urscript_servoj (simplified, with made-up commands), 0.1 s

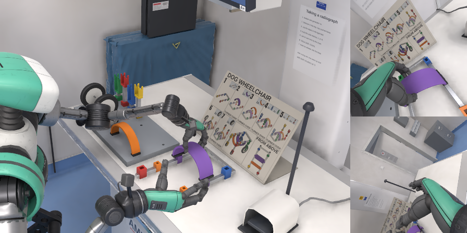R joints 11 47 22 137 -128 48 -64, 510 -249 345, 59 80 11, 80 -56 -21, 96, tips 15 -12 123, 21 106 124, 4 106 125, -13 107 122, -28 104 102. L joints 70 23 -43 85 22 -99 56, 646 163 126, 0 -1 -100, -91 -42 0, 53, tips 15 -13 124, 24 -81 125, 6 -81 125, -10 -43 56, -22 -42 51. Torso joints 216. Base. Camera 276 -1116 1066, 19 83 -52, 98 -19 5
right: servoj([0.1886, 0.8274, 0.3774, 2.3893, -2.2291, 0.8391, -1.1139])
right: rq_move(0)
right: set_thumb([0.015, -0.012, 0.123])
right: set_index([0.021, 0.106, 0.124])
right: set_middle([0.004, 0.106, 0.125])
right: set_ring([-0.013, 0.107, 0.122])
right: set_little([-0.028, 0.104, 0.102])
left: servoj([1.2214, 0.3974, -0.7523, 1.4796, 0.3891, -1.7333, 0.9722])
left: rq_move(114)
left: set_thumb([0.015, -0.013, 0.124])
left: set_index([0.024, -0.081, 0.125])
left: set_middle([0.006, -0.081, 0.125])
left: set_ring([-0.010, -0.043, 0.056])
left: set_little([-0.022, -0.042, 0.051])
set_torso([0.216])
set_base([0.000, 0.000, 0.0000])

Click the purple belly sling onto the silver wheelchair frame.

right: servoj([0.1963, 0.8302, 0.3667, 2.3829, -2.2333, 0.8378, -1.1113])
left: servoj([1.2067, 0.3929, -0.7621, 1.4603, 0.3808, -1.7132, 0.9722])
left: rq_move(153)
left: set_thumb([0.020, -0.065, 0.104])
left: set_index([0.021, -0.052, 0.118])
left: set_middle([0.006, -0.054, 0.116])
left: set_ring([-0.011, -0.042, 0.056])
set_base([0.000, 0.000, -0.0006])
